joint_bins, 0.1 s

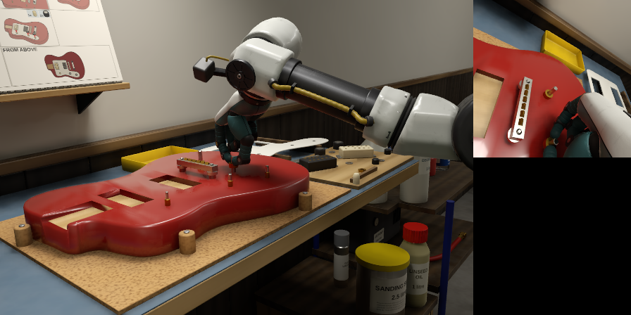R joints 21 -5 90 -26 -81 36, 532 -263 60, 0 1 -100, 79 -62 -1, 3, tips 18 33 106, 18 58 108, 7 45 62, -10 42 56, -22 42 51. Torso joints 442. Base. Camera 221 414 258, 40 -89 -24, -91 -40 -4

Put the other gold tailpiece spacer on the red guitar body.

128 128 127 128 129 129 0 127 128 128 128 128 128 128 128 128 128 128 128 128 128 128 128 128 128 128
